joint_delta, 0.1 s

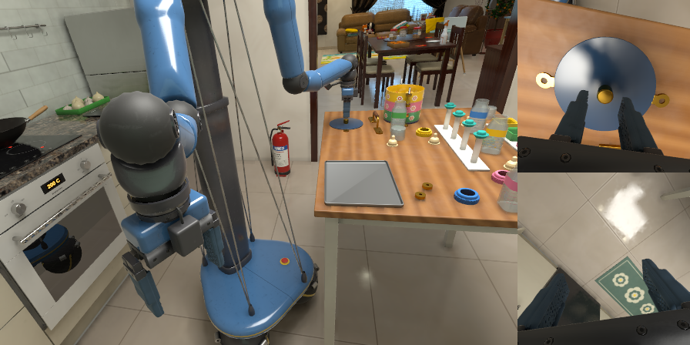R joints 37 29 85 0 -114 -37, 491 -524 201, 0 0 -100, 0 100 0, 94. L joints 80 4 94 0 -99 -51, 145 594 55, 0 0 -100, -48 88 0, 40. Torso joints 803. Base. Camera 787 -650 519, -63 61 -48, 73 67 -10

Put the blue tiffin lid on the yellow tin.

R500500501500500500500 L501502487500510500500 B500500500
